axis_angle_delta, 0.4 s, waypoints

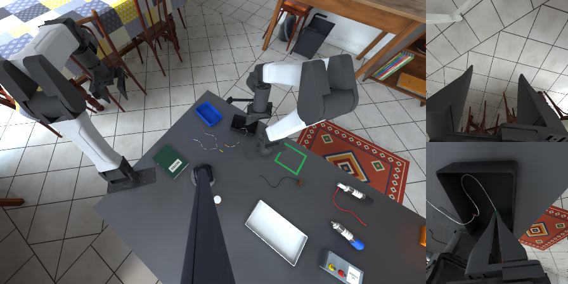R 199 -260 20, -31 -3 -95, 87 -41 -27, 2. L 399 297 116, -3 -5 -100, 5 100 -5, 75. Camera -104 -14 621, 38 -9 -92, -24 -97 0

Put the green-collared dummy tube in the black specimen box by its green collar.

right position: 0.0 0.0 0.0; rotation: -0.57 -0.02 -0.82 0.6; gripper: 1.7
left position: 0.0 0.0 0.0
